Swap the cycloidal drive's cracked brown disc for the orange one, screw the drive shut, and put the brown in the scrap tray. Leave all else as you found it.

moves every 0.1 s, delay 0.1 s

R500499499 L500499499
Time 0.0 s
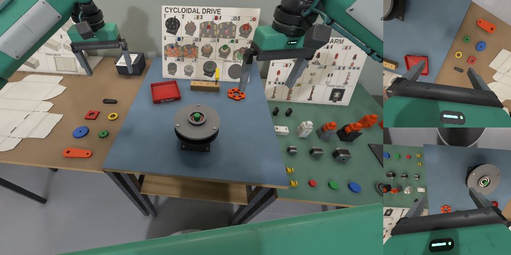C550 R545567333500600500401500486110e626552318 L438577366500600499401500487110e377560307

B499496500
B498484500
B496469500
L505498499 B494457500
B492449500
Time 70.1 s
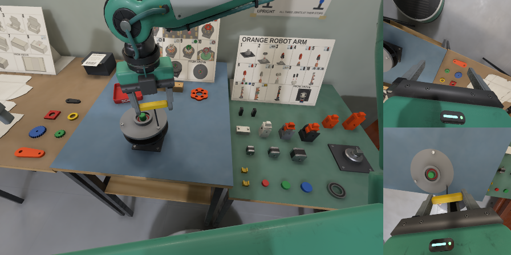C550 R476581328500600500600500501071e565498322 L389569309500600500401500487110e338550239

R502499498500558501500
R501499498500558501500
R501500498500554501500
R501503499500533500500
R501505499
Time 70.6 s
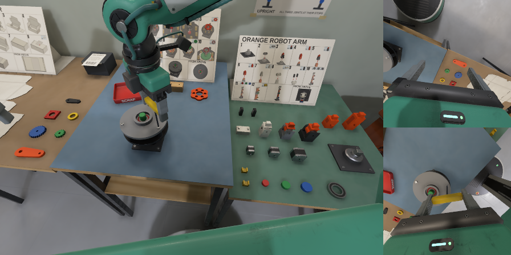C550 R476581328500600500561500421071e560488313 L389569309500600500401500487110e338550239

R501503500500496500500
R502501500500486500500
R502500500500468500500
R502500500501451499500
R502500501501443499500
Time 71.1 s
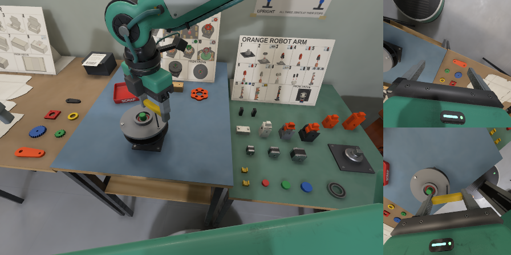C550 R476583328500600500583500444071e561490316 L389569309500600500401500487110e339550239

R501500501500442499500e508524519
R501500501500442499500
R501500501501442499500
R501500501501442499500
R502500501501441499500e503522514
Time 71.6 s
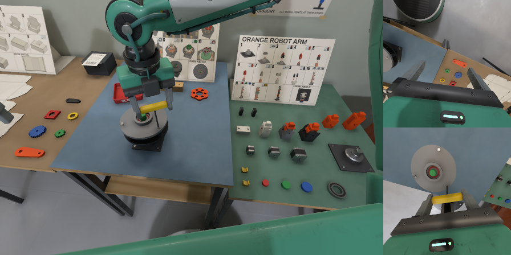C550 R476582328500600500587500549071e566503326 L389569309500600500401500487110e339550239

R502500500501441500500
R502500500501442499500
R501501500501442499500e499519510
R501501500501442499500
R502501500501441499500
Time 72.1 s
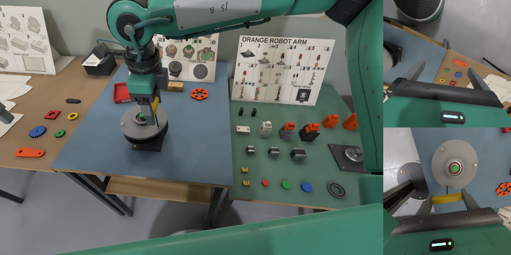C550 R476583328499600499495501600071e568515332 L389569309500600500401500487110e338550239

R502500500500442499500
R502500500500442499500e498517507
R501500499501442499500
R501501499501441499500
R502501499501441499500e498515505
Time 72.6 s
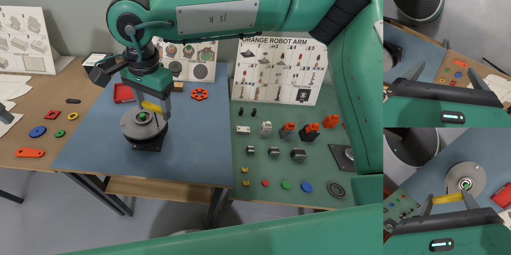C550 R476583328500600499408500540071e568525337 L389569309500600500401500487110e338550239

R502501499500442500500
R502501499500442500500
R502501499500441499500
R501501499500441499500e497513504
R501501499500442499500
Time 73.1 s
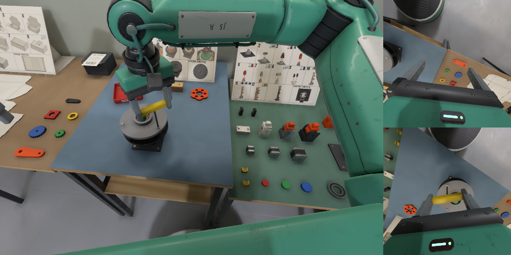C550 R476582328500600500424500435071e568534339 L389569309500600500401500487110e338550239

R502501499501446499500
R502501499500466500500
R501501500500488500500
R501501499
hold
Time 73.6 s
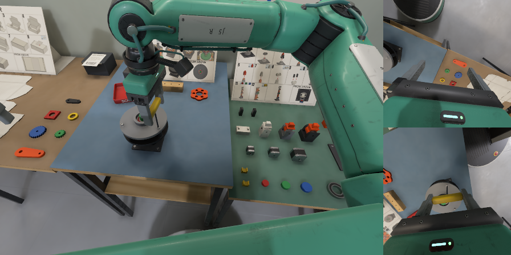C550 R476582328500600500478500402071e567538341 L389569309500600500401500487110e338550239

R501500499500501500500
R501497499500504500500
R501493499500511500500
R501493499500530500500
R501496499500549500500e500485496
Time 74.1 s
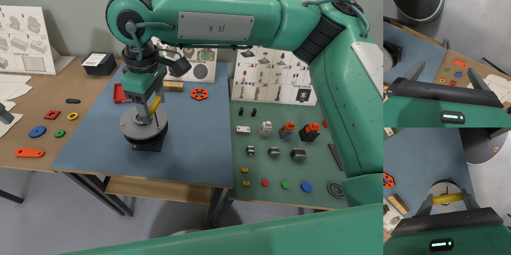C550 R476581328500600500464500407071e567537340 L389569309500600500401500487110e338550238

R501499499500557501500e501483495
R501499499501558501500
R501499499500558501500
R500499500500559501500
R500498500500558501500e500484495
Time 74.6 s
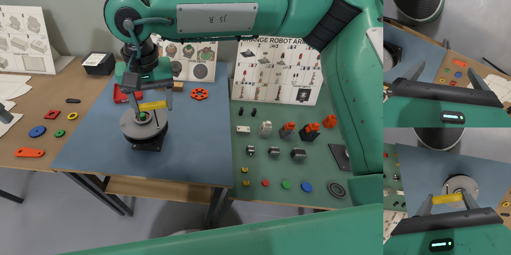C550 R476580328500600500400500500071e568528338 L389569309500600500401500487110e338550239

R501499499500558501500
R501499499500558501500
R501499500500558501500e500483493
R501499501500559501500
R502499500500559501500
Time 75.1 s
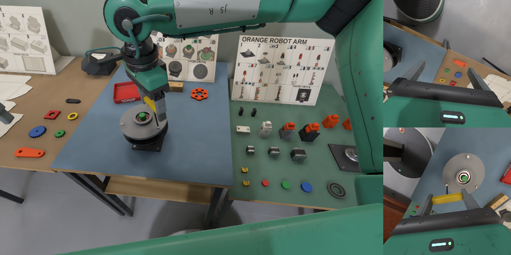C550 R476581328500600499446501584071e568520335 L389569309500600500401500487110e338550238

R502499500500558501500e498481491
R502498500501558501500
R501498499501559501500
R501499499500558501500e495480488
R502499500500558501500
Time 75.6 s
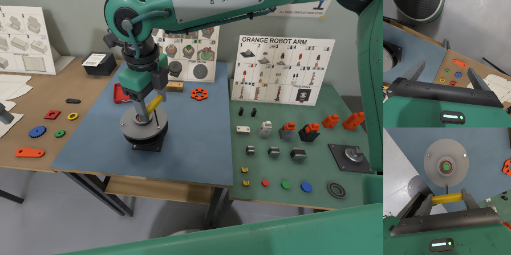C550 R476581329500600500553500585071e568509329 L389569309500600500401500487110e338550239

R502498499500558501500
R502498498500558501500
R502499498500559501500e490476483
R501499498500559501500
R501498498500558501500
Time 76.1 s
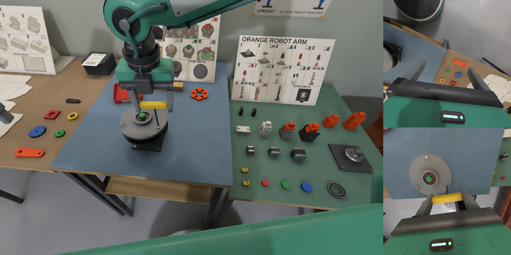C550 R476581328500600500599500490071e565497321 L389569309500600500401500487110e338550239

R502499498500558501500
R502500498500554501500e485479478
R501503499500533501500
R501505499
R502504500500496500500
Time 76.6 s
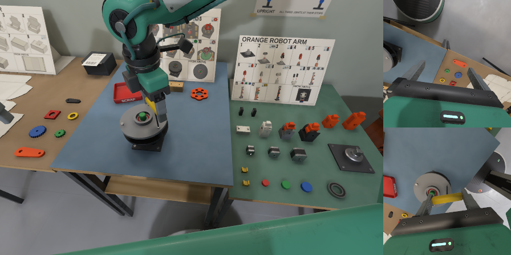C550 R476582328500600500558500418071e559485311 L389569309500600500401500487110e339550239

R502501500500486499500
R502500500500469499500
R502500500501452499500
R502500501501445499500
R501500501500444499500
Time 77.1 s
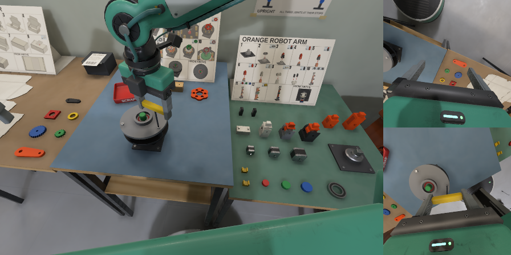C550 R476582328500600500596501472071e563494319 L389569309500600500401500487110e339550239

R501500501500444499500
R501500501501444499500e505522516
R501500501501444499500
R501500501501443499500
R502501501501443499500e503521513
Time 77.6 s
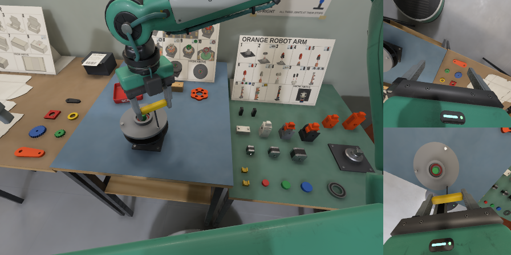C550 R476582328500600500578500562071e566504326 L389569309500600500401500487110e339550239

R502501501501444500500
R502500500501444499500
R501500500501443499500
R501500500501443499500e499518509
R502500500501443499500
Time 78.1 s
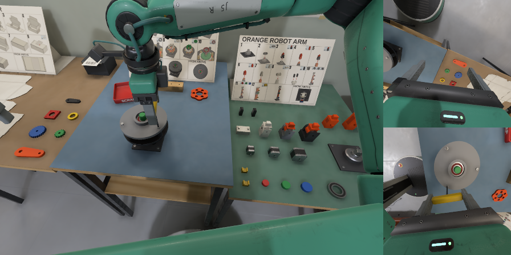C550 R476582328500600499482501598071e568516333 L389569309500600500401500487110e339550239

R502500500501443499500
R502500500501444499500e499517507
R502500500500444499500
R502500500500444499500
R502500499501443499500e498514505
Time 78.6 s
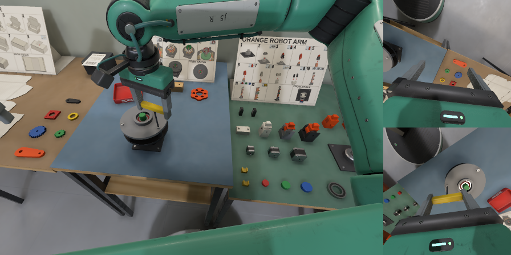C550 R476582328500600499405500532071e568525337 L389569309500600500401500487110e338550239

R502500499501447500500
R502500499501468500500
R501501500500489499500
R501501500500498499500
hold
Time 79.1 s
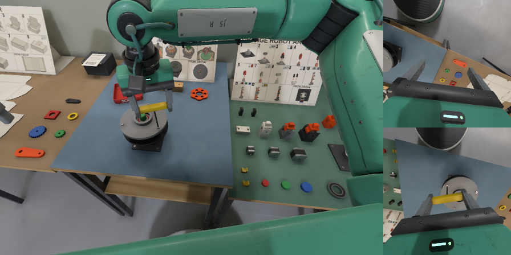C550 R476582328500600499404500471071e568531339 L389569309500600500401500487110e338550239

R501500499
R502497499501504500500
R502493499500511500500
R501493499500530500500
R500496500501547500500e499484495
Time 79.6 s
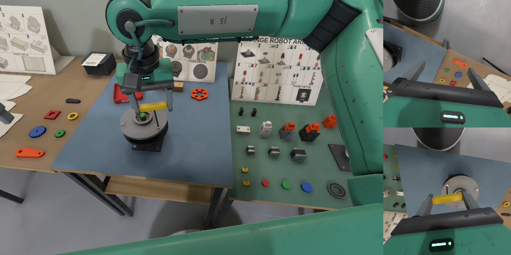C550 R476581328500600499401500484071e568530338 L389569309500600500401500487110e338550238

R500499500500554501500e500483494
R501499500500556501500
R501499500500557501500
R501499500500557501500e499483493
R501498500500556501500
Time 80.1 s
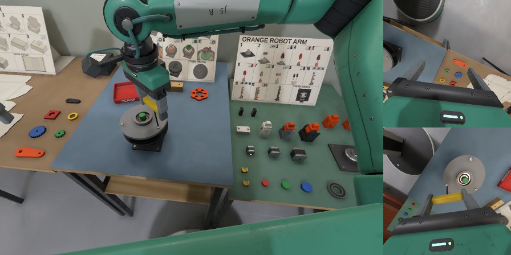C550 R476581328500600499437501578071e568521335 L389569309500600500401500487110e338550239

R501498500501556501500
R502499499501556501500e498481490
R502499500500556501500
R502498500500557501500
R502499500500557501500e495479488
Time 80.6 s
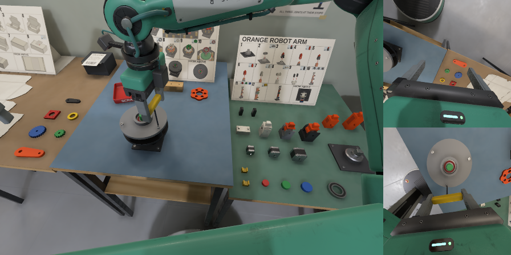C550 R476580329500600500539500592071e568510330 L389569309500600500401500487110e338550239

R502499499500556501500
R501498498500556501500
R501499498500556501500
R502499499500556501500e490477482
R502499498500556500500
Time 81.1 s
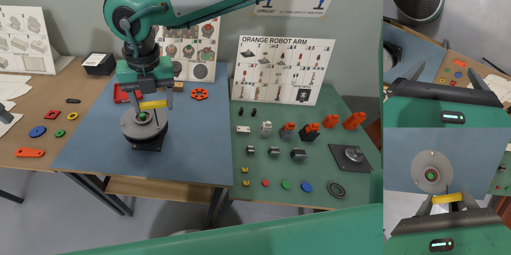C550 R476581328500600500600500509071e565499323 L389569309500600500401500487110e338550239

R502498497500556500500
R502499498500556501500
R502500499501552501500
R501502499500532501500
R501505499
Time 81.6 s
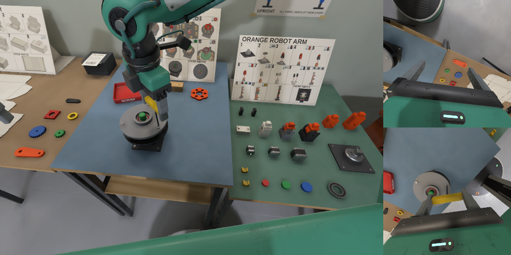C550 R476581328500600501561500421071e559486311 L389569309500600500401500487110e338550239

R501504500500496500500
R502501500500487499500
R502500500501469499500
R502500500501452499500
R502500501500445499500e509522521
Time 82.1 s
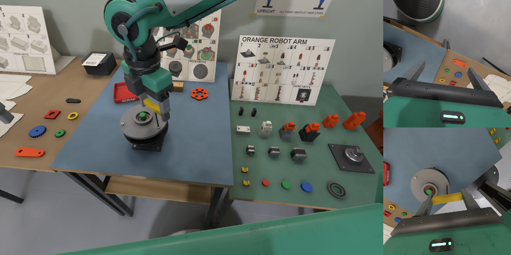C550 R476582328500600500582500443071e560488314 L389569309500600500401500487110e339550239

R501500501500444499500
R501500501501444499500
R501500501501444499500
R501500501500443499500
R502500501500444499500e504522514
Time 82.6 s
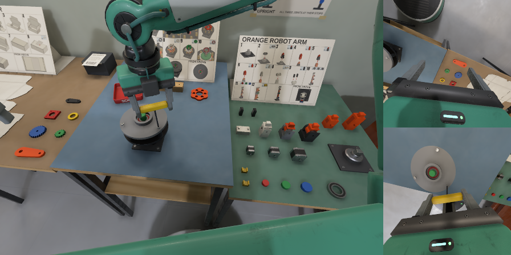C550 R476582328500600500590500544071e566501324 L389569309500600500401500487110e339550239

R502500501501444500500
R502500500501444500500
R501501500501443499500e500519511
R501501500501444499500
R501501500501444499500
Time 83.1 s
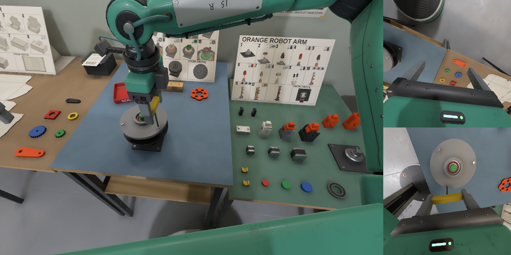C550 R476582328499600499503501600071e568513331 L389569309500600500401500487110e338550239

R502500500501444499500
R502500500501443499500e500517507
R502500500501443500500
R502500499501444500500
R502500499501444499500e498514506
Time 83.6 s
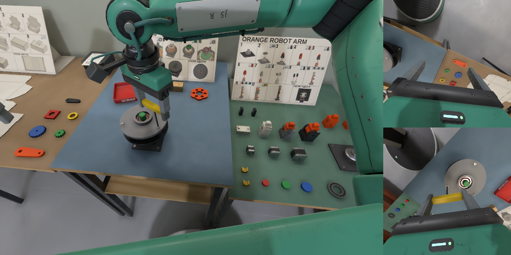C550 R476582328500600499414500550071e568523336 L389569309500600500401500487110e338550239

R501500499501444499500
R501501499501448499500
R502501500500467499500
hold
hold
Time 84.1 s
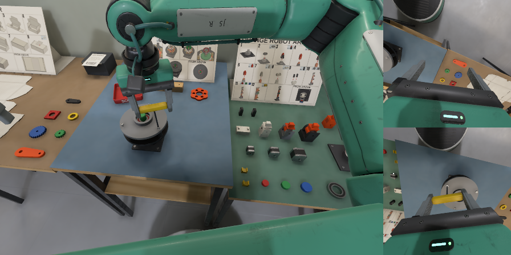C550 R476582328500600499404500471071e568530339 L389570309500600500401500487110e338550239

R501501499501500500500
R501500499501501500500
R501497499501504500500
R501493499500511500500
R501493499500529500500e500487496
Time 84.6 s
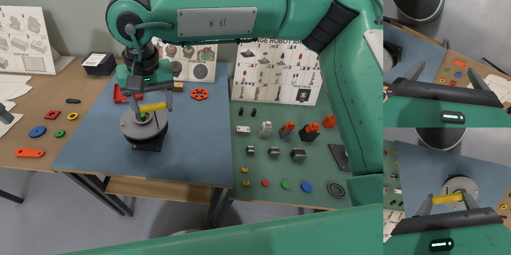C550 R476582328500600500403500475071e568530338 L389570309500600500401500487110e338550239

R501496499501547500500e500483494
R501499500500555501500e500484494
R501499500500557501500
R501499500500556501500
R501499500500556501500
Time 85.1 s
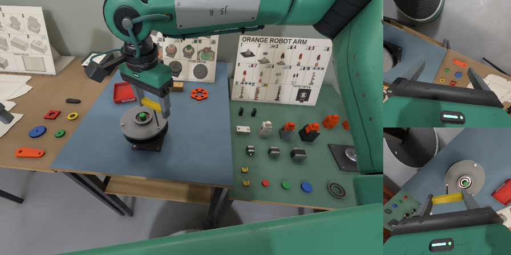C550 R476581328500600499429501570071e568520335 L389569309500600500401500487110e338550239

R501499500500556501500e499482492
R501499500501556501500
R501498500501556501500
R502498500500557501500e497481490
R502499500500557501500
